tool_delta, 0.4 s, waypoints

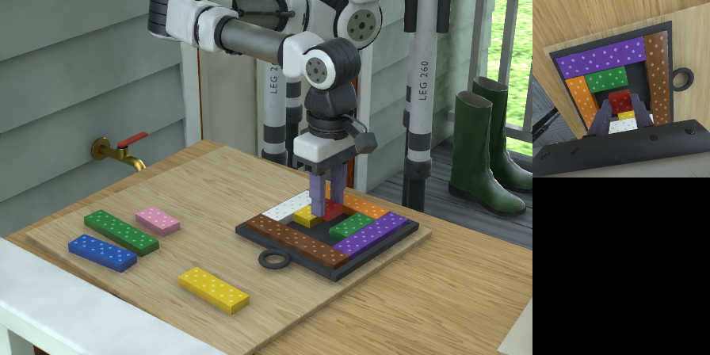R 87 655 1191, 0 100 0, -69 -1 -72, 34. Camera 720, 0 46 89, 100 1 0

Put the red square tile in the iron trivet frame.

R501500505500500500490
